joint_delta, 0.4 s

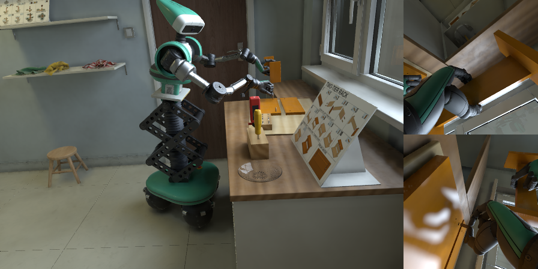R joints 60 8 -70 81 2 -43 -17, 625 129 792, 82 -15 -55, 18 98 0, 0, tips 18 35 107, 20 53 107, 6 45 63, -11 43 56, -22 42 51. L joints 48 63 -37 114 30 -65 -128, 635 338 944, 99 15 1, -1 -1 100, 54, tips 16 -12 124, 24 -81 125, 7 -81 126, -10 -43 56, -22 -42 51. Torso joints 188. Base. Camera 501 -1820 1291, -18 92 -36, 98 16 -9

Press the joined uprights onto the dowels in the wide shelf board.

R495500499496494506503500t500504498i500495497m500500500r500500500l501499501 L501500500501501499500485t500471494i499518497m499517495r500501500l501500500 B500500500
